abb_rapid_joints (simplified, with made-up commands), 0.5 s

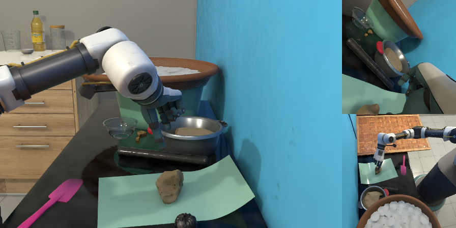R joints 21 55 91 89 -66 -58, 533 -428 145, 33 6 -94, 58 78 25, 39, tips 16 9 124, 15 83 125, 6 44 74, -10 40 66, -22 39 59. Torso joints 297. Camera 231 -1044 388, 44 85 -28, 89 -45 1
MoveAbsJ [21.1,55.5,91.2,89.0,-65.7,-57.6], v10, fine, tool0;
g_MoveTo 39.3;
Set_thumb [15.6,9.4,124.4];
Set_index [15.3,83.4,125.4];
Set_middle [6.3,44.0,74.0];
Set_ring [-10.2,40.3,66.0];
Set_little [-21.5,39.0,59.4];
Set_torso [297.4];

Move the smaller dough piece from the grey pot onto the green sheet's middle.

Stop;
